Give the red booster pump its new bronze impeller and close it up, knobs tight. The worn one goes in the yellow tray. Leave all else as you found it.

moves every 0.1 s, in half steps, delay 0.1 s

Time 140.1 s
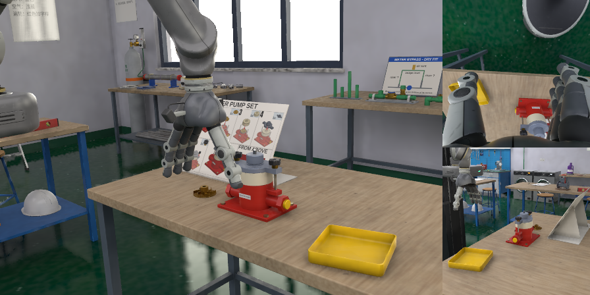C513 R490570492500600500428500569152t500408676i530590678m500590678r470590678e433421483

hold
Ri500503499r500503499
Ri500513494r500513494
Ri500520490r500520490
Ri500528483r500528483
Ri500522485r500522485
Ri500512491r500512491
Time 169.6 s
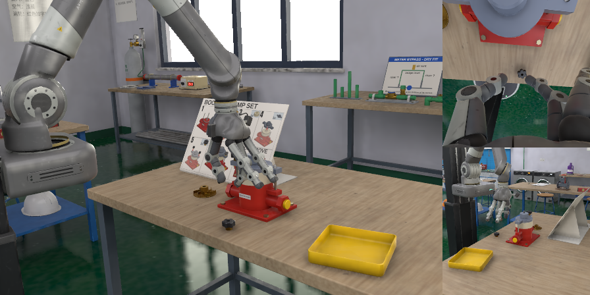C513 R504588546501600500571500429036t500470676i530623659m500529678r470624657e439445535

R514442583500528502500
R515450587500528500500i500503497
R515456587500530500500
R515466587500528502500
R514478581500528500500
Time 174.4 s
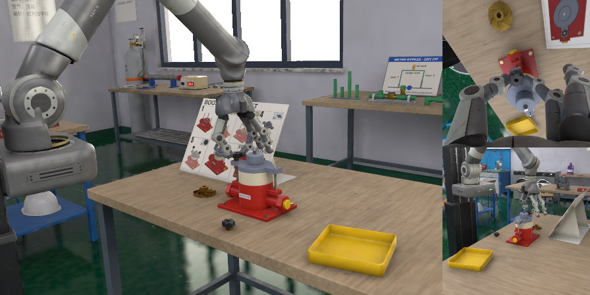C513 R510581583500600500590500543022t500476675i530598675m500522677r470596676e445451541

Ri500497501
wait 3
Rt500514495m500478492
R504500502t500500499i500501500m500499500
R508502503t500499500m500501500
R512504505t500498500m500503500
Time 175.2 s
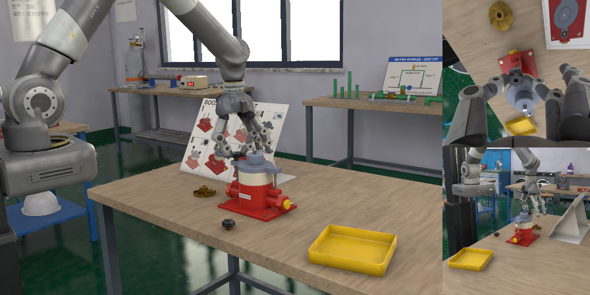C513 R511581583500600500590500543025t500473676i530595676m500522678r470595676e445451541

R515508507t500499500m500504500
R519510507t500495499i500508496m500509500r500509496
R526508494t500495499i500517491m500509500r500517491
R535504481t500497499i500521487r500517490
R541502483t500501499i500519487r500516489
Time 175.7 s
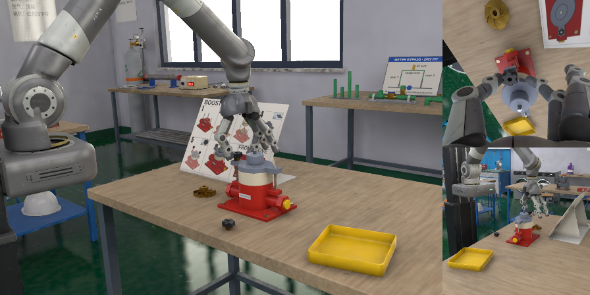C513 R515582583499600499590501543048t500460676i530607671m500531678r470606671e448453542

R542500495t500504499i500513490r500514489
R537500513t500506499i500508493r500511492
R528500528t500507499i500504496r500507494
R515500541t500508499i500503497
R500502546t500507499i500503497
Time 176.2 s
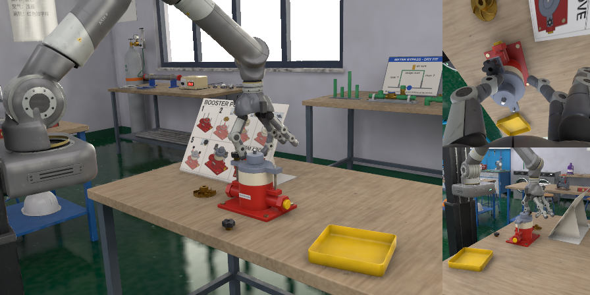C513 R525582583500600500590501544048t500462676i530620661m500533678r470624658e453457543

R481502546i500503497r500505496
R469502535i500503497r500505496
R461502519t500498501i500503497
R458502503t500496501i500503497
R461500487t500493502
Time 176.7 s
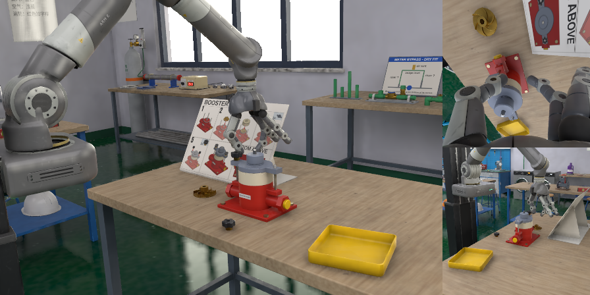C513 R519582593500600500590500544039t500471674i530619662m500533678r470624658e452458547

R466502473t500492502i500503497
R481502459t500491502i500503497
R498502450t500491502i500503497
R516500453i500504496
R527500462
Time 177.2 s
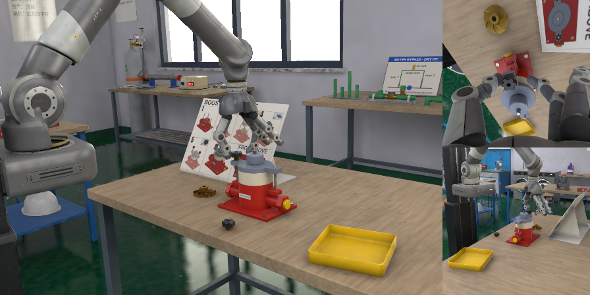C513 R513582585500600500590500543050t500460677i530616665m500533678r470625657e447453543

R535500479t500501500i500506495
R540500493t500504499
R539502509t500506499
R532502522t500507498i500505496
R519500537t500508498i500505496
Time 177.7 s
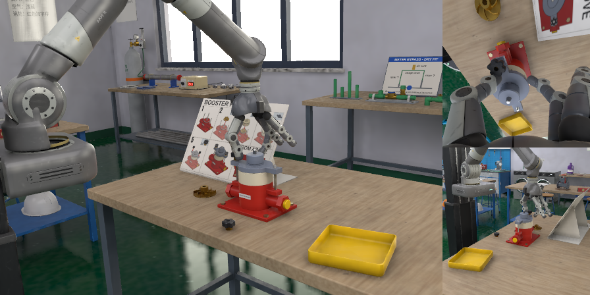C513 R523582581499600499590501543052t500458677i530618663m500533678r470625657e452456542

R504500548t500508498i500505496
R484500547t500506499i500505496
R471500540
R462502523t500499501
R458502507t500496501
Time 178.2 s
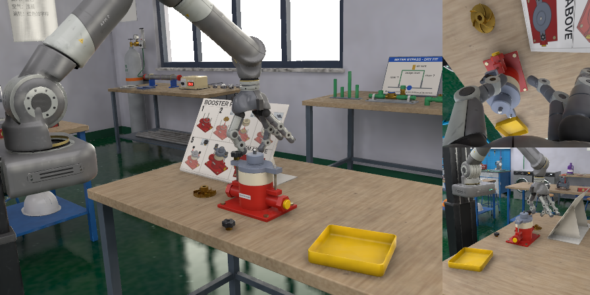C513 R521581592500600500590500544040t500470674i530623658m500533678r470625657e453459546

R461502491t500494502i500502498
R466502477t500493502
R477502462t500491502
R492502450t500491502
R510500451t500493501
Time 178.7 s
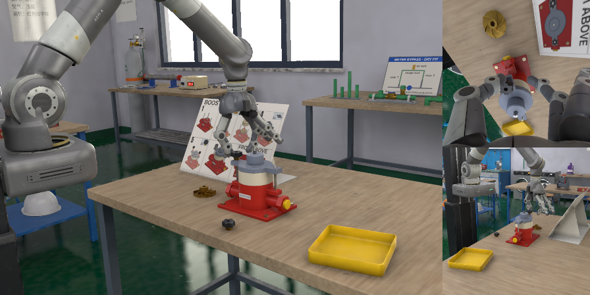C513 R512581588500600500590500543045t500464676i530623659m500533678r470625657e447454544

R525500460
R534502475
R539502487t500503500
R538500503t500505500
R536500519t500507499
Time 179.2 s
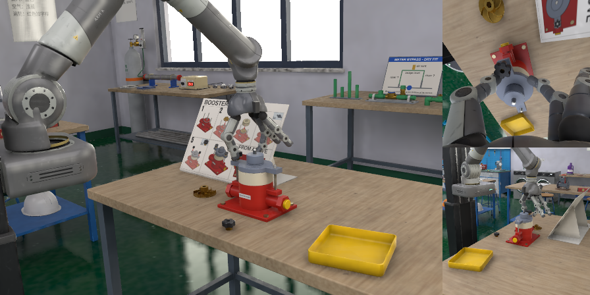C513 R520581581499600500590501543053t500457677i530623659m500533678r470625657e450454541

R523500534t500508499
R510500545t500509499
R490500547t500506499
R473500544t500503499
R464502529
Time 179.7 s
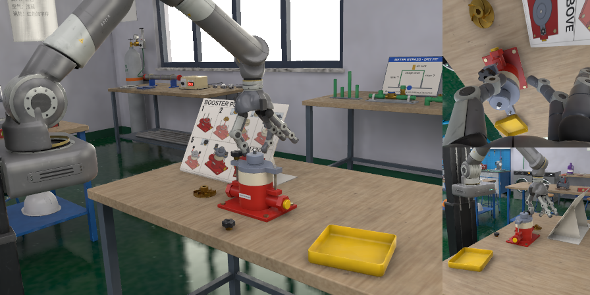C513 R524581590500600500590501544041t500468675i530623659m500533678r470625657e453459545

R459502513t500497500
R460502495t500495501
R464502479t500494501
R473502466t500492502
R486502455t500491502
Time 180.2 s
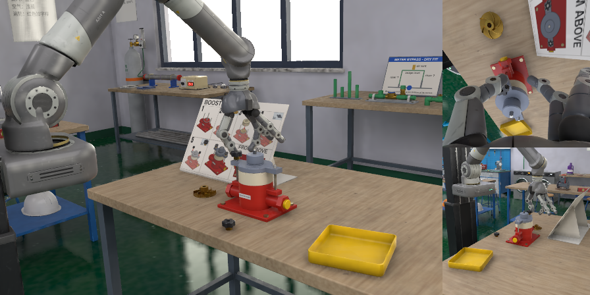C513 R514581591500600500590500543041t500469675i530623659m500533678r470625657e448455546

R506500451t500492502
R523500456
R534500469
R539500483t500502500
R540500501t500505499
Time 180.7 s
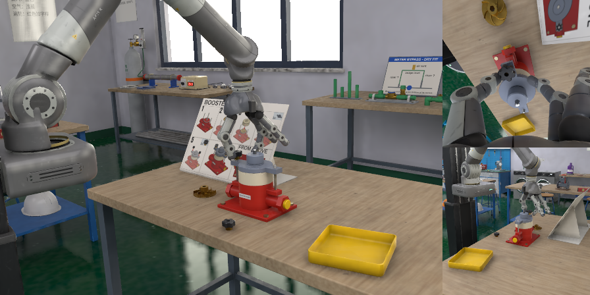C513 R517581581500600500590500543053t500457677i530623659m500533678r470625657e448453541

R537500515t500507499
R526500530t500508498
R515500539t500509498
R510502527t500507499
R510502505
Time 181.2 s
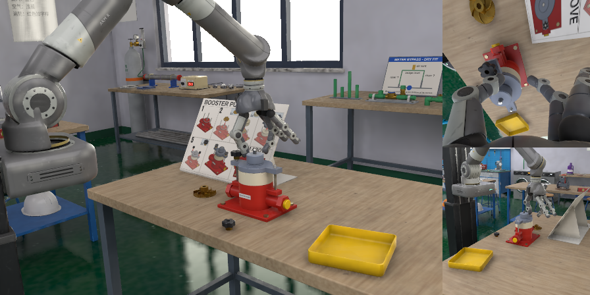C513 R525581586499600500590501544045t500465675i530623659m500533678r470625657e453458544

R498500474
R478500452t500499500
R457498457t500497500
R442498480
R441500511
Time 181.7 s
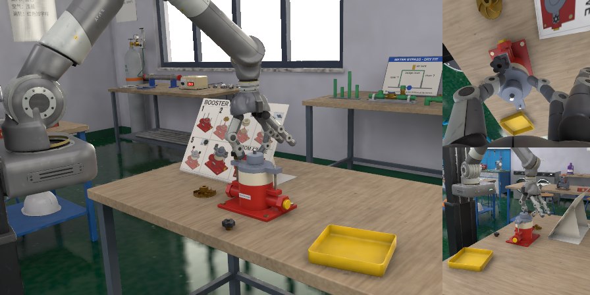C513 R519581578500600500590500543044t500466675i530623659m500533678r470625657e451454540

R450500530
R472500522
hold
R500500500
hold
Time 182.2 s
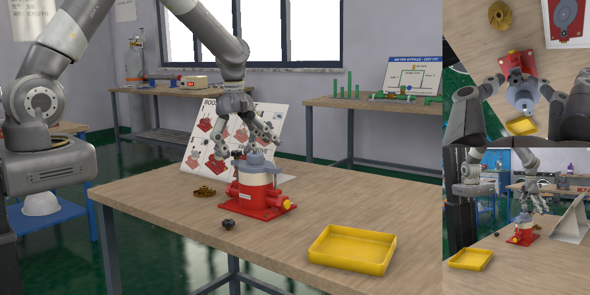C513 R511581583500600500590500543046t500464675i530623659m500533678r470625657e445451541

hold
hold
hold
hold
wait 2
R498478498t500504500i500502498m500496500
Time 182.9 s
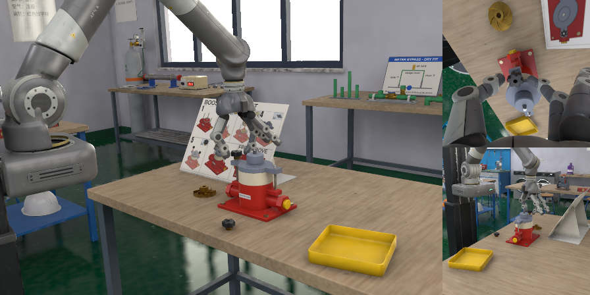C513 R511581583500600500590500543046t500464675i530623659m500533678r470625657e445451541

R498458498500508500500
R498456498500544500500
R498470500500580500500t500506499i500501499m500490498r500499501
R500486502500596500500t500501500i500503497m500499500r500500499
R500496500500600500500t500507498i500501499m500489497r500498501
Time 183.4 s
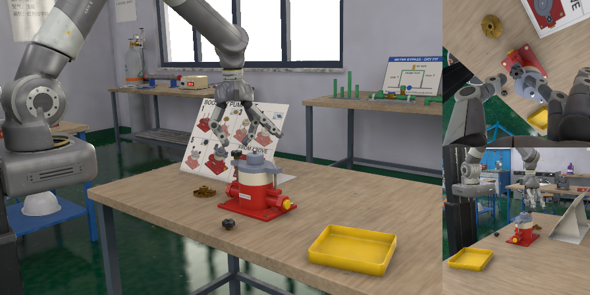C513 R510572583500600500600500501033t500469675i530621660m500526677r470625657e440448541

R500500500500600500500t500499501i500504496m500504501r500501499
R500500500500600500500i500505496r500503497
R500500500500598500500r500503497
R500500500498598500500r500505496
R500500500498598500500i500501499r500503497
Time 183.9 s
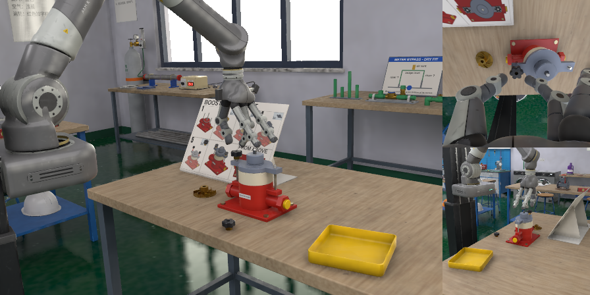C513 R510572582500600500557500418035t500469676i530625657m500528678r470620661e436449547

R500500502500600498500
R500500500500600498500r500504496
R500500500500598500500r500503497
R500500500500598500500r500503497
R500504500500592500500r500503497
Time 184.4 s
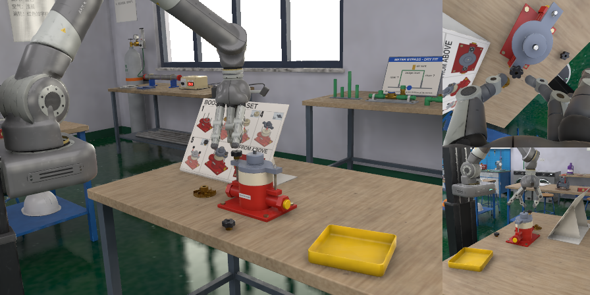C513 R510572583500600500464500407036t500469676i530625657m500529678r470620661e432450554

R500518500500556500500r500503497
R500534500498518500500r500503497
R502540498r500503497
R500532500r500503497
R500518498
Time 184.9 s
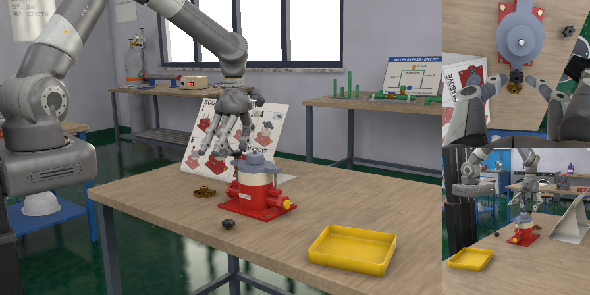C513 R510579583499600499434499425036t500469676i530625657m500529678r470617664e431455561

hold
hold
Rr500506495
Rt500504500m500497500r500509492
Rt500511500m500489500
Rt500503499i500498501m500496499r500506494
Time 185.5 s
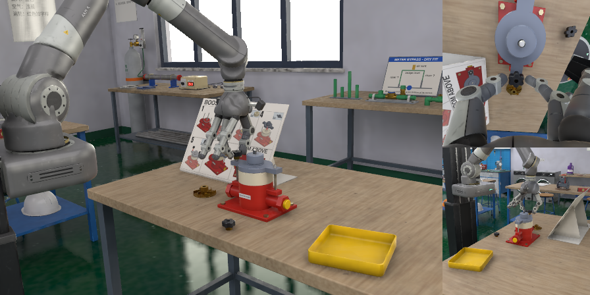C513 R510581582500600500434499425035t500470676i530625657m500528678r470617663e432455561

Rt500502500i500499500m500498500r500506495
Rt500502499i500499500m500497499
Rt500506498i500497503m500492498r500502498
Rt500509497i500496504m500488496r500495504
Ri500492506r500491507
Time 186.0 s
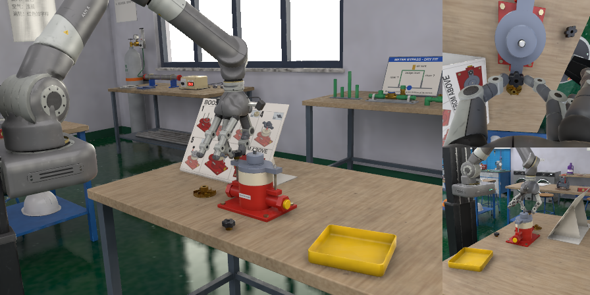C513 R510581582500600500434499425027t500474676i530623658m500524678r470623659e432455561

R500500500502492500500t500508498i500492506r500492506
R500498500502456500500i500492506r500495504
R500498500500416500500i500492505r500498501
R500500500500398500500i500492505
R500498500500396500500i500492505
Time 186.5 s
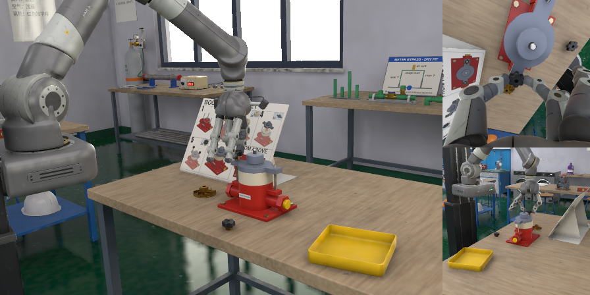C513 R510581582500600500463500407025t500475676i530612667m500523677r470609670e434454558

R500498500500398500500i500492504r500495503
R500500500500398500500i500492504r500494504
R500500500502398500500i500493504r500494504
R500498500502398502500
R500498500500396502500i500495503r500499500
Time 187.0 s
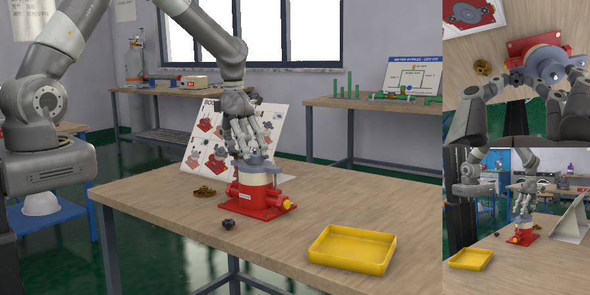C513 R510581583500600500559500419025t500475676i530601672m500523677r470604673e439452550

R500500500500396500500i500495502r500501499
R500500500500398500500
R500498500500398500500i500498501r500497501
R500500500500398500500
R500500498500398502500r500496502
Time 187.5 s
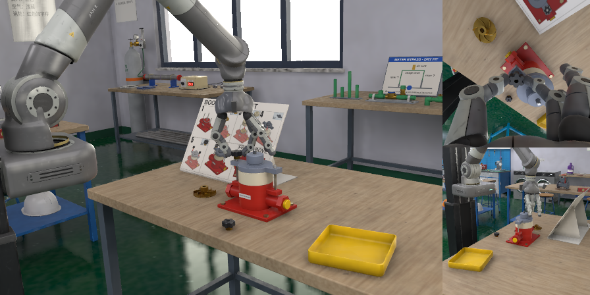C513 R510581583500600500600500507025t500475676i530595676m500523677r470603673e444451543

R500498500500398502500r500496502
R500500500500396500500
R500500500500396500500
R500500500500398502500r500498501
R500500500500398502500
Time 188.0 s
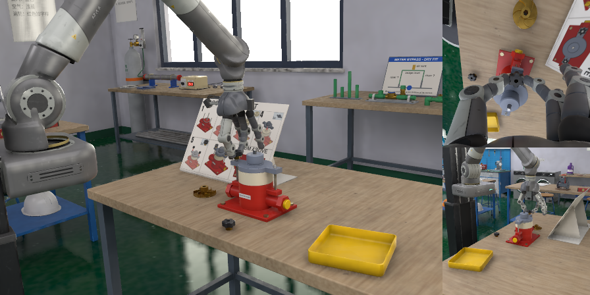C513 R510581583500600500548500588025t500475676i530595676m500523677r470597676e448451536

R500500500500398500500
R500500500502398500500e520504468
R500496500500404500500
R500476500500442500500
R496460498500482500500
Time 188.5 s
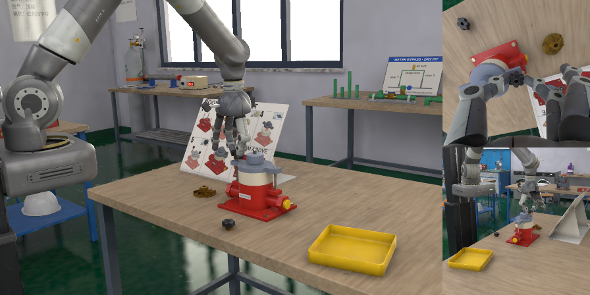C513 R510580582500600500453500588025t500475676i530595676m500523677r470596676e453452528

R483478483
R467514466
R454544455
R446562448
R446572446
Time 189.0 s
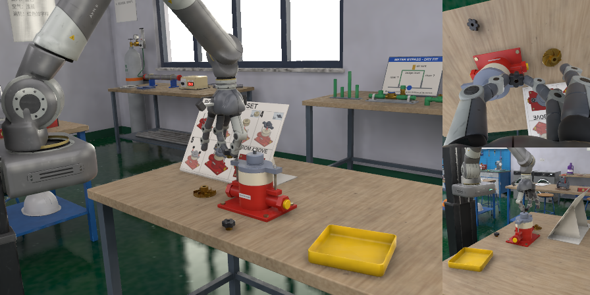C513 R504580576500600500446500584025t500475676i530595676m500523677r470596676e448448525

R448578448
R450582452
R454582455
R463580465
R474574476
